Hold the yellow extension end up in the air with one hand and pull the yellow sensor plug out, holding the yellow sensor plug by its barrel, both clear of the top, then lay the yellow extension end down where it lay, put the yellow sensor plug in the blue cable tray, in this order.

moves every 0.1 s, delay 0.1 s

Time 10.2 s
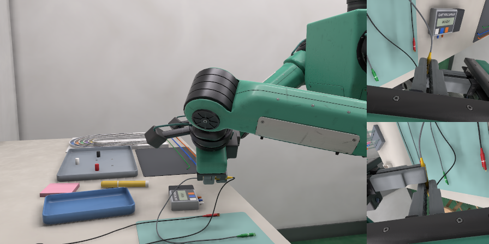C508 R519551418500563423502577563005e545543546 L513553420503575566500434575005e602524368

hold
hold
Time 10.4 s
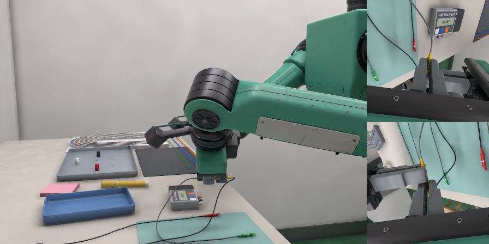C508 R519551418500563423502577563005e544543546 L513553420503575566500434575005e602524368

hold
hold
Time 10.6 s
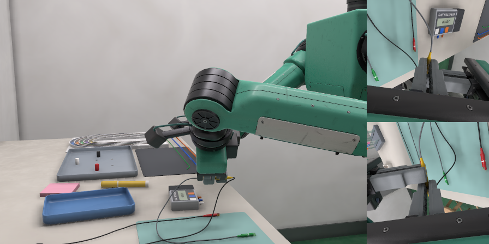C508 R519551418500563423502577563005e544543546 L513553420503575566500434575005e602524368

R501499502
R501498503
